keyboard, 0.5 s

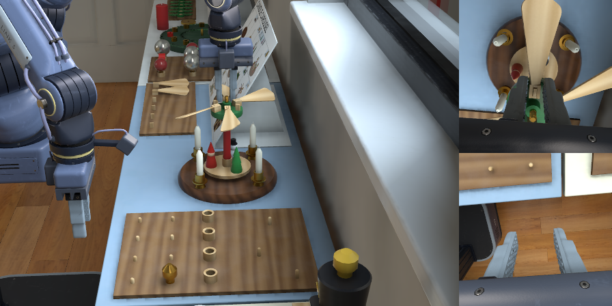R -247 608 978, 0 100 0, 5 0 -100, 40. L -12 553 1400, 0 100 5, 100 0 6, 17. Base. Camera 743, 0 44 90, 100 1 0

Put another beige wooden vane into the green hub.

L> a11 r35 w25 e4
